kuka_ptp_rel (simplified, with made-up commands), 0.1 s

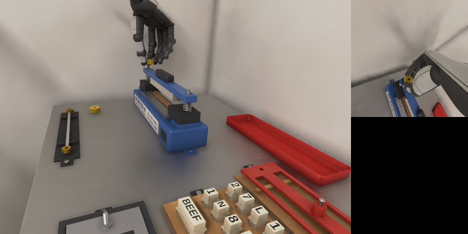R joints -13 20 66 -14 67 -25, 729 194 163, 0 0 -100, 95 32 0, 22, tips 21 43 176, 30 86 178, 6 87 177, -18 81 173, -39 84 155. Torso joints 326. Base. Camera 270 -430 266, 64 67 -38, 73 -68 5

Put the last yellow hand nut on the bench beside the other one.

PTP_REL {A1 -0.03, A2 0.02, A3 -0.57, A4 -0.26, A5 0.66, A6 -0.13}
GRIP(7.3)
